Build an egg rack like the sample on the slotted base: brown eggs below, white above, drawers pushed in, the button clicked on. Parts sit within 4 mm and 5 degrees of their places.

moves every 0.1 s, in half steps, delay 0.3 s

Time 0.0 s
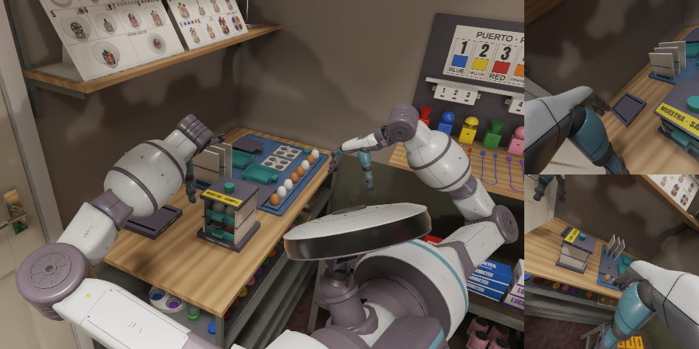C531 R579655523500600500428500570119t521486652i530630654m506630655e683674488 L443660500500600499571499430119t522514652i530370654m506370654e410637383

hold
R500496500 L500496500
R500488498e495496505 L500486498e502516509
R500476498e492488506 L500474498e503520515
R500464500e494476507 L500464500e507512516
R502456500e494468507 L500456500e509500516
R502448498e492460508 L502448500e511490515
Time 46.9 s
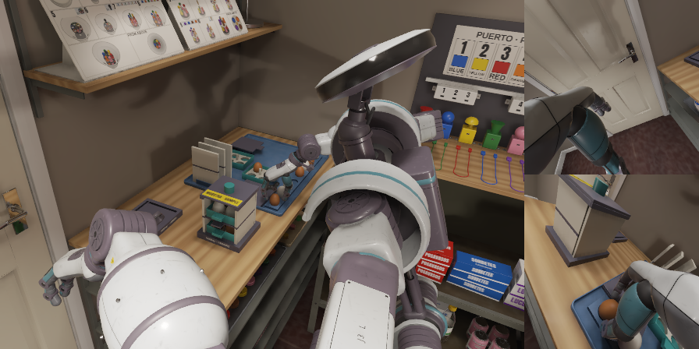C531 R523717583500600500400500498032t522521653i521594654m509554592e660636589 L422655386500600500596500471119t522514652i530370654m506370654e516605284

Rt500504500i500496500
Ri500496500
Rt500504500i500496500
Rt499504500i500496500
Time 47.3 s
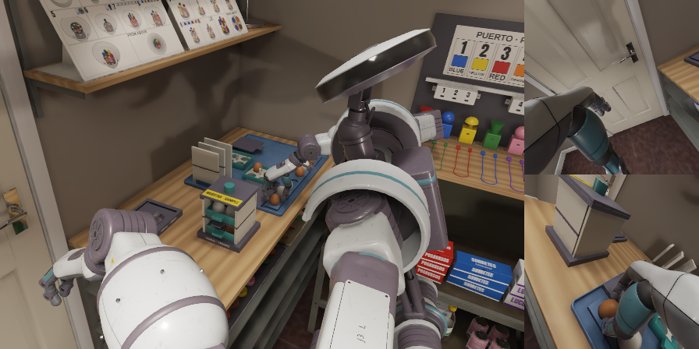C531 R523717583500600500400500498024t522527653i522588655m509554592e660636589 L422655386500600500596500471119t522514652i530370654m506370654e516605284

Rt499500500i500501500
Rt500503499i500497499
Rt501507499i501493499m500500497
Rt501510498i501489498m500499496
hold
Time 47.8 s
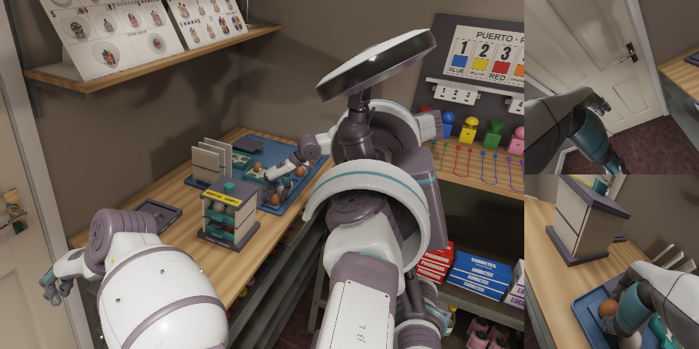C531 R523717583500600500400500498021t521529653i522586655m509554592e660636589 L422655386500600500596500471119t522514652i530370654m506370654e516605284

Rt501511498i501489498m500500496
Rm500500496
Rm500500496
Rm500500496
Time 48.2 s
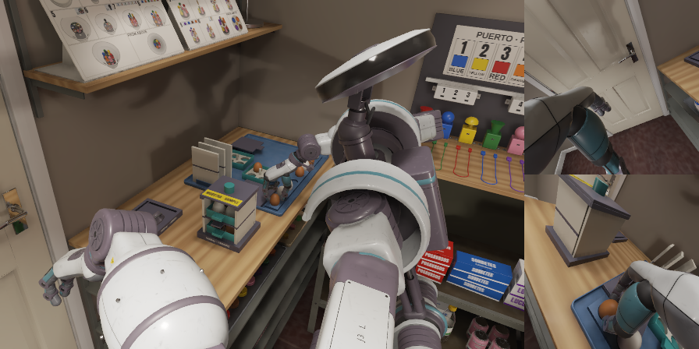C531 R523717583500600500400500498018t521530653i523584655m509554587e660636589 L422655386500600500596500471119t522514652i530370654m506370654e516605284

R500496500
R499474504500498500500m500500496
R497450512
R489438539500496500500m500501498
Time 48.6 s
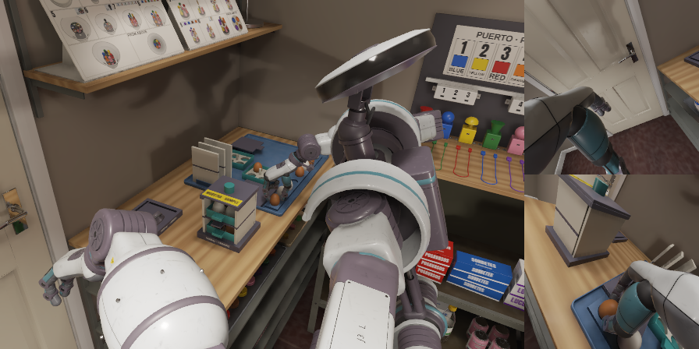C531 R523717583500600500400500498018t521530653i523584655m509554583e660636589 L422655386500600500596500471119t522514652i530370654m506370654e516605284

R480444569500494500500
R473462594500490500500m500502499
R468480604500490500500
R467488607500490500500e450480540
